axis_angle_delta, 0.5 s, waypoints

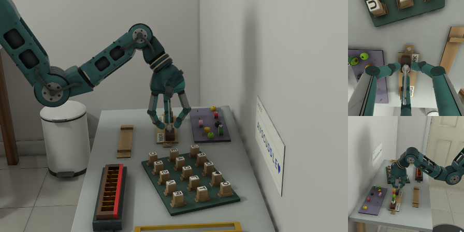R 515 78 53, 1 -1 -100, -92 39 -1, 29, tips 0 -23 152, 20 11 152, -20 11 153. Base. Camera 595 -1143 601, -5 92 -40, 100 4 -3

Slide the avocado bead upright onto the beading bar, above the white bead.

position: 0.3 0.0 6.8; gripper: 3.0; thumb: 0.0 0.0 0.0; index: 0.1 0.0 0.0; middle: -0.1 0.0 0.0
base: 0.0 0.0 0.0
